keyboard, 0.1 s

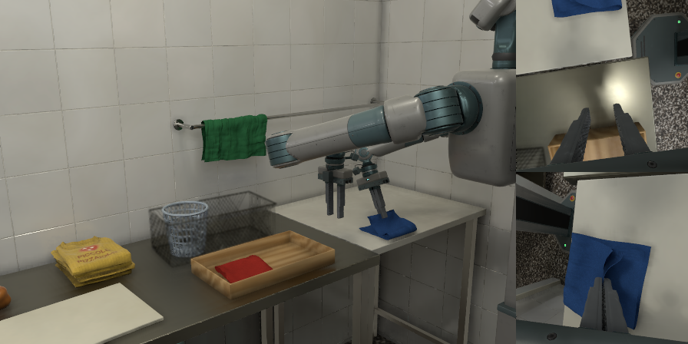R 478 651 1901, 24 91 -33, -54 41 74, 2. L 262 576 1720, 2 100 -2, 58 -3 -81, 40. Base. Camera 710, -1 24 97, 100 2 0

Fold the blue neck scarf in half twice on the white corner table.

R> a1 f3 w2 x2
